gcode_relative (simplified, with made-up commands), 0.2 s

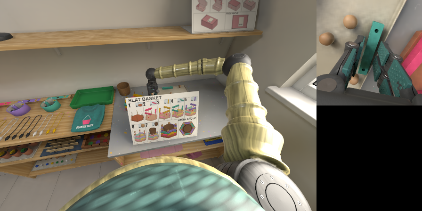R 764 -212 34, 0 0 -100, 5 100 0, 27. Base. Head -20 47. Camera 125 -28 656, 64 -23 -73, -34 -94 0

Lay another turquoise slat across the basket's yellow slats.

G91 G1 X0.4 Y-0.2 Z0.6 A0.0 B0.0 C0.0 S0.3
